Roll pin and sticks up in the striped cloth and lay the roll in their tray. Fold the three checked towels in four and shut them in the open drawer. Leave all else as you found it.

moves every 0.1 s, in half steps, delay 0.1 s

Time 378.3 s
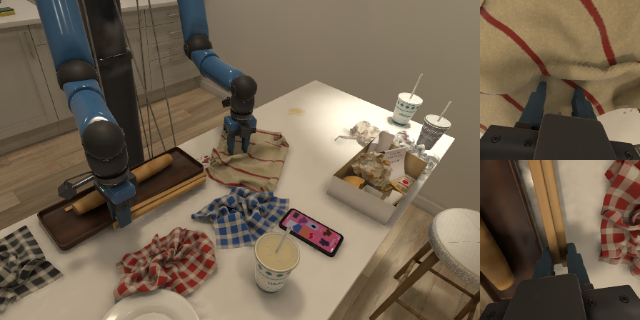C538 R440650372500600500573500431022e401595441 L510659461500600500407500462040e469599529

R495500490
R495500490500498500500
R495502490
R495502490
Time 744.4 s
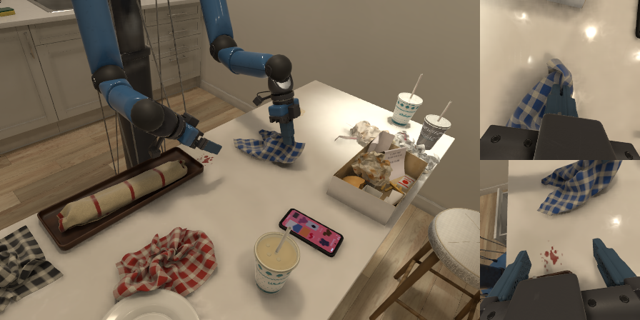C538 R486634438555564553569500428094e409609472 L551642449527593474432499427002e493598531

L525536477502500502500
L525536477502500502500
L521530481
L513520487500500502500
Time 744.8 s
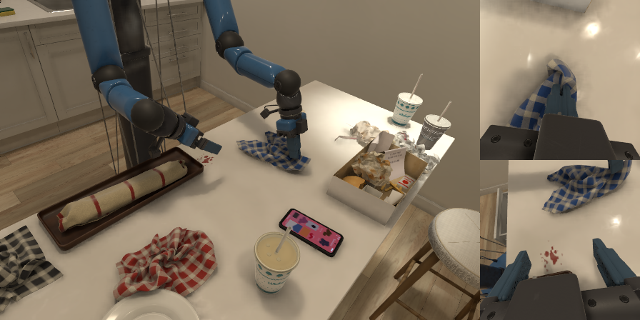C538 R486634438555564553569500428094e409609472 L557650444525594476432499426002e498592525

L506510494
hold
hold
hold
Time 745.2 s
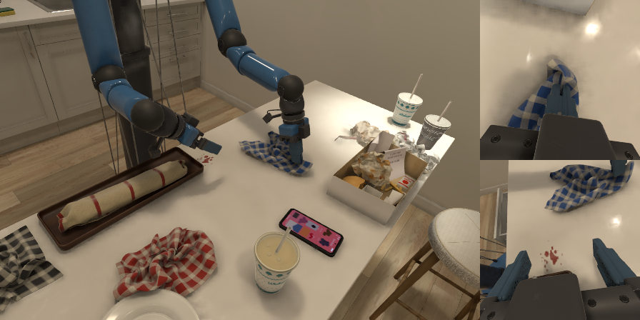C538 R486634438555564553569500428094e409609472 L557651443525594476432499426002e499591524

L500500500502500500528
hold
hold
hold
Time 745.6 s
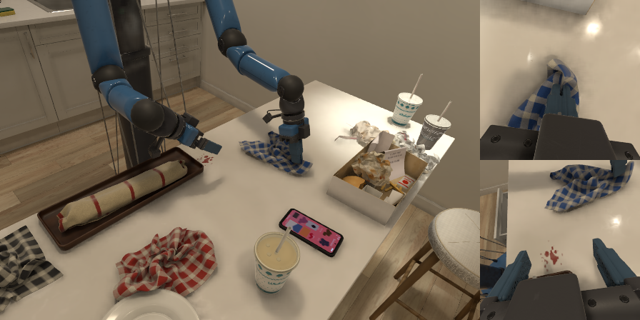C538 R486635438555564553569500428094e409609472 L557651443525594477432500426011e499591524

hold
hold
hold
hold
R502500504498506504495 L500486500500500500505
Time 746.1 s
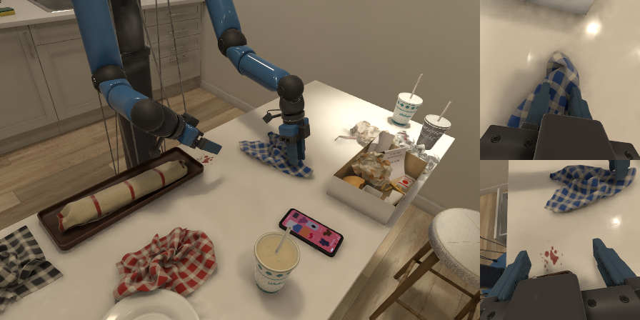C538 R486634438555564553569500428094e409609472 L557651443525594477432500426030e499591524

R507502510496512508500 L500470502
R509504516495518514500 L500458506
R509504520495522518500 L499452510
R509504522493524518500 L499458514500502500500
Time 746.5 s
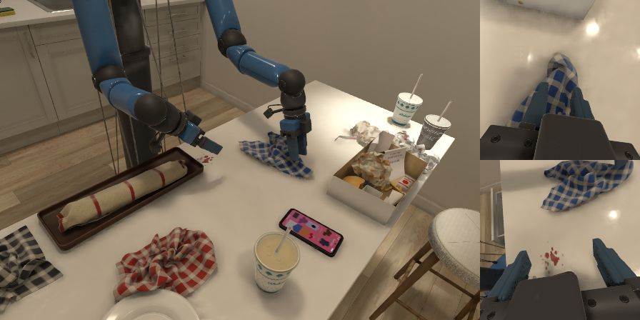C538 R487635440555570545561503421089e407610477 L558644444525594477432500427035e499592524

R509504520493524518495 L499468518502506500500
R511504517493524520500 L494476530506510502500
R511504517493526520495 L487482547510514503500
R509504520493526520500 L480488567510516503500
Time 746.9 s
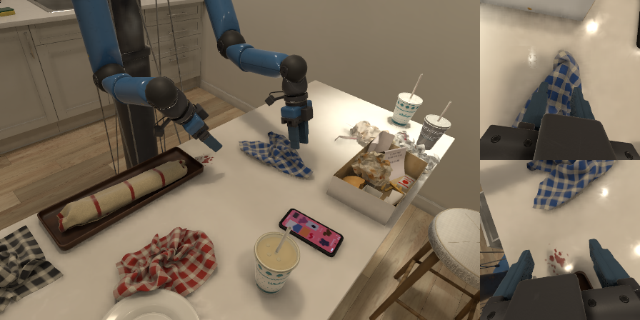C538 R490636444551581531544507411079e406611482 L556637449523595478428501431035e498594528

R507504522495524520495 L474488580510516503500
R507502522495524518500 L469490586510518505500
R509502520493524518495 L469492586510518505500
R509504520493524520500 L466498582510516503500
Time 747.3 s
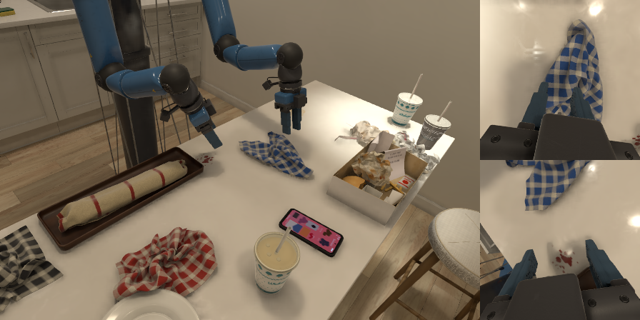C538 R491637449543589518525508403069e407611484 L550635467517597482419503441035e493602539

R509502520493524520495 L466502574510516503500
R507502520493524520500 L468506568508516504500
R507502520493526520495 L466508566508516504500
R507504520493526520500 L464512566508514504500
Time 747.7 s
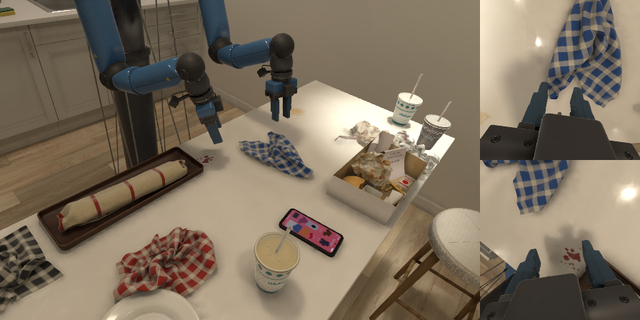C538 R493638453530595506505505400059e411611485 L543635483513598486413505452035e487607549

R505502520495524518495 L465514564506514502500
R505500518495518514500 L471514552504512502500
R503500512497512512495 L478510535504508502500
R502500506498506506500 L487506519
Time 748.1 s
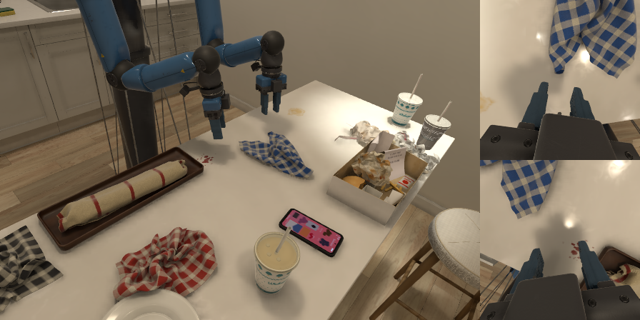C538 R494638457518598498489500401049e415610486 L536638495510599489408505460035e481610558

R500500500500502502495 L496504504502502500500
hold
R500500500500500500495
hold
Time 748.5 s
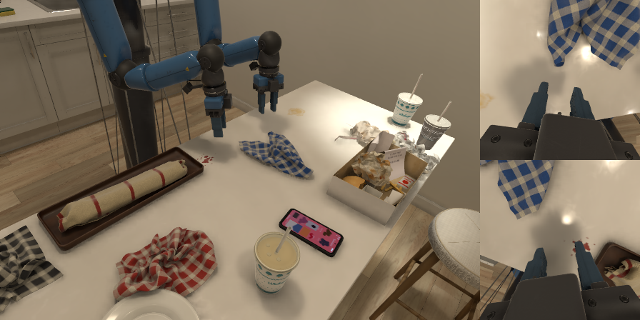C538 R495638457516599497487499401039e416610486 L535639496510599490408506462035e480610558

R500500502500500500495 L500500502500498502500
R500502502500498500500 L502508498502494504500
R500502502500496502500 L506520492504488504500
R500504502500494502500 L509532485504482508500
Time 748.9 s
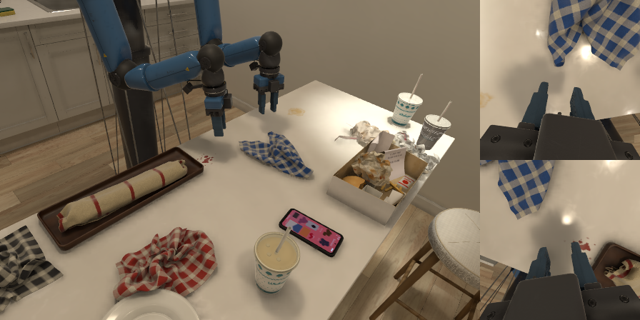C538 R495639457516599497487499401034e416610486 L535640496509599491409505459035e481610557

R500506502500492502500 L511538481507476510500
R500506504500492504500 L509536483507472510500
R500504506500492504503 L505534488507474510500
R500504506500492504500 L504532494504482508500
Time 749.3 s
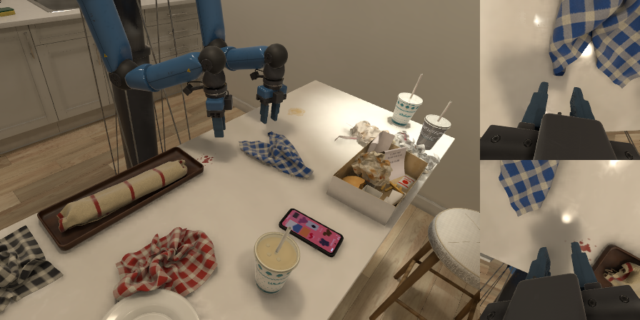C538 R495640458514599498493499400034e417610486 L537648493503600497418501443035e485608552

R500506504500492504500 L502528496502488504500
R500506504500492502500 L500524498
R500504504500492502496 L500522498
R500504504500492504500 L500522498500500500500
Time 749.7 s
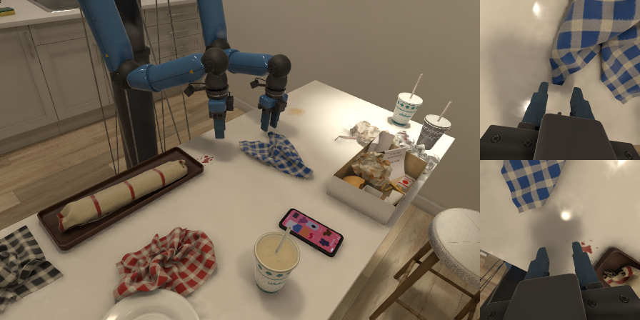C538 R495641459511599499499499400037e417609485 L538654492500600499423500437035e486608551

R500504504500492504500 L500518498
R500504504500494502505 L500514498
R500504502500496502500 L500508500
hold
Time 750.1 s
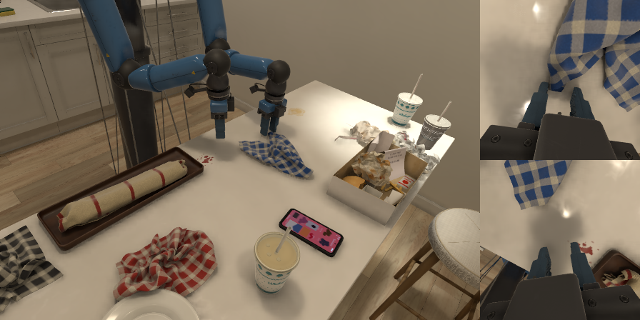C538 R495642460509600499505499400032e418609485 L538658491500600500423500437035e486608551

hold
hold
L502502500
L504504498
L506502496
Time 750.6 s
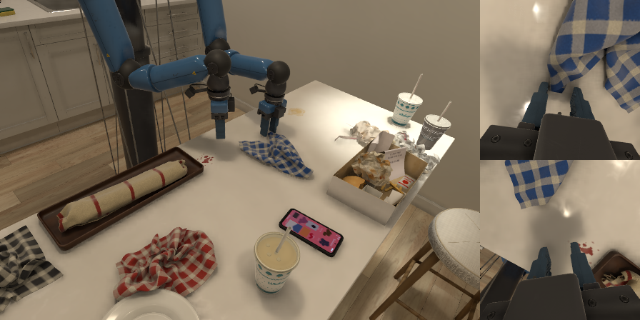C538 R495643460509600499505499400032e418609485 L538659491500600499423500437035e486608551

L504502498
L500502500
L498504500
L500504500500500500495
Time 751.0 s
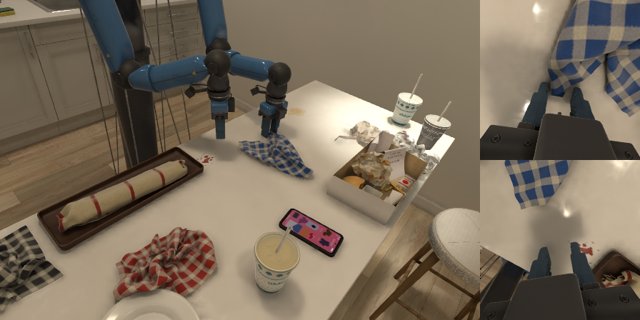C538 R495643460509600500505499400032e418609485 L539660491500600500423500437035e486608551

hold
L500504500
hold
L500504500500500500495
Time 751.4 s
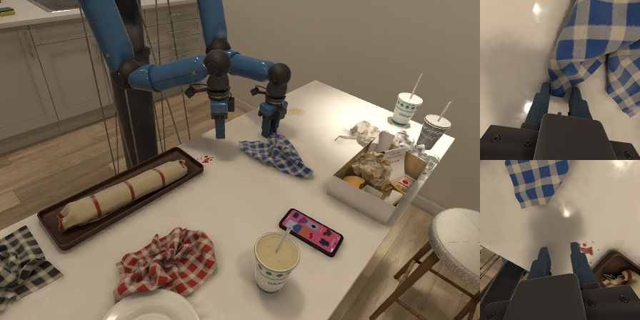C538 R495643460509600499505499400032e418609485 L539660491500600500423500437031e487608551

hold
L498504500500500500497
hold
L500502500
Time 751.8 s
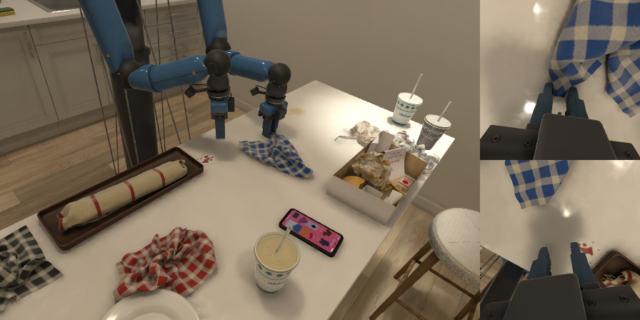C538 R495643460509600499505499400032e418609485 L539660491500600500423500437023e487608551

hold
L498502500498500500495
hold
hold
hold
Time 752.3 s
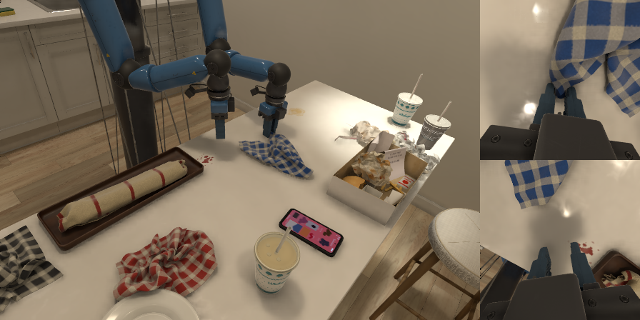C538 R495643460509600499505499400032e418609485 L539660491500600499423500437018e486608551

L500504500500500502495
hold
L500502500500500500497
hold
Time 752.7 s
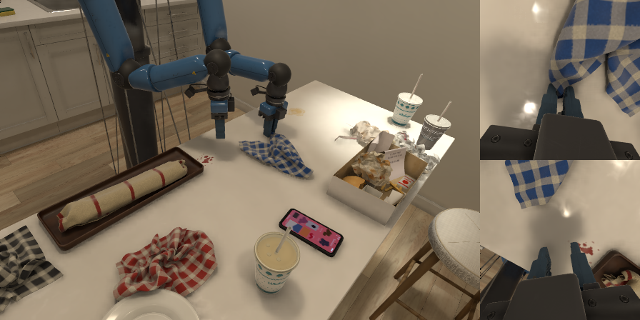C538 R495643460509600499505499400032e418609485 L539660491500600499422500437011e487608551

L498502500500500500497
L498504500
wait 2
L498502500500500500497
L498504500500500500505
hold
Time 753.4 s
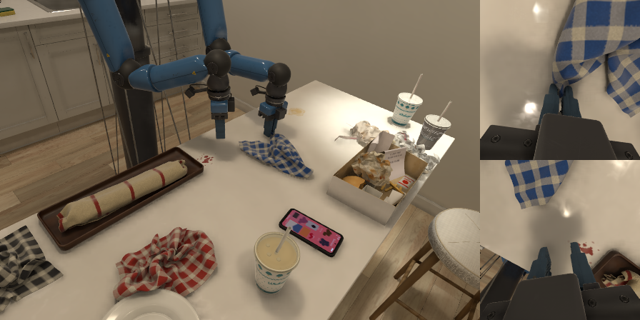C538 R495643460509600499505499400032e418609485 L539660491500600500422500437009e486608551

L500504500500500502505
hold
L500502500
hold
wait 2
